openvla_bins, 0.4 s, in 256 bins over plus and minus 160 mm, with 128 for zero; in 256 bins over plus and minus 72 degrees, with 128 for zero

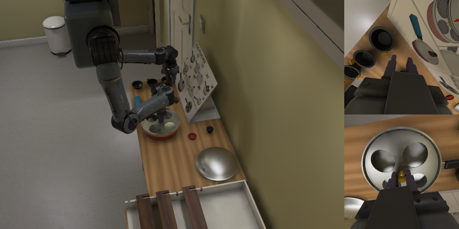R -64 24 1913, 1 72 70, -24 -68 70, 25. L -8 -207 2158, 1 71 70, 78 43 -45, 30. Base. Camera 1428, -1 -72 -70

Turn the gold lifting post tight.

128 130 130 128 151 150 0 128 128 128 128 128 128 82 128 128 128
